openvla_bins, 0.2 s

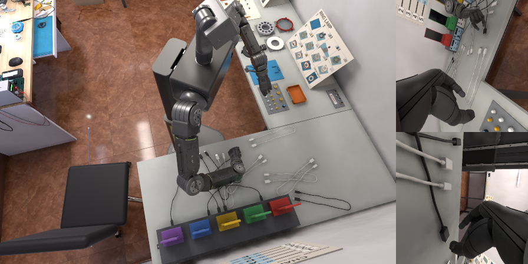R 236 120 1337, 57 -14 81, -61 -74 30, 15, tips 13 20 104, 13 59 105, 5 36 62, -8 34 55, -18 32 50. L 391 -235 1319, 44 33 84, -2 -93 38, 16, tips 13 -19 105, 13 -59 105, 5 -36 62, -8 -34 55, -18 -33 50. Base. Camera 2103, -1 -38 -93

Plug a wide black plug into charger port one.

129 132 139 126 127 128 48 128 128 128 128 128 128 128 128 128 128 128 128 128 128 128 128 128 128 128 128 128 50 128 128 128 128 128 128 128 128 128 128 128 128 128 128 128 128 128 128
